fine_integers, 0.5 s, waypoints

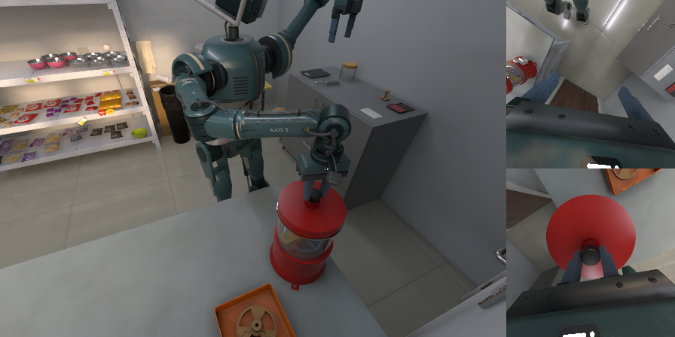R 595 -241 327, 0 -1 -100, -58 -81 0, 32. L 318 269 578, 0 0 -100, 0 100 0, 110. Base. Camera 763 -653 775, -52 54 -66, 72 70 1
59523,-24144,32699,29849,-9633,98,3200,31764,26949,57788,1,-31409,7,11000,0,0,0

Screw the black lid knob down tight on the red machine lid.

59506,-24199,32668,21790,-22668,80,0,31729,26911,57739,1,-31411,6,11000,16,20,1
